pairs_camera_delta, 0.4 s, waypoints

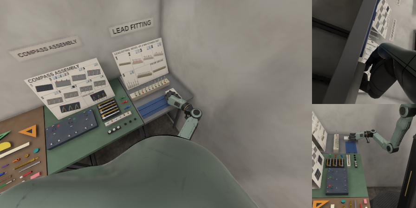R 123 -83 890, -4 -67 74, -98 -10 -15, 0, tips 22 43 129, 24 70 131, 8 52 89, -13 49 79. Base. Head 14 56. Camera 1531, 0 -56 -83

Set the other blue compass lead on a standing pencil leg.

position x=+0 y=+3 z=+4 rotation rx=-0.2 ry=+0.0 rz=+0.0 grip=+1 thumb thumb_x=+1 thumb_y=+1 thumb_z=+0 index index_x=+0 index_y=-1 index_z=+0 middle middle_x=+0 middle_y=+0 middle_z=+0 ring ring_x=+0 ring_y=+0 ring_z=+0 | base forward=+0 left=+0 turn_left=+0.0
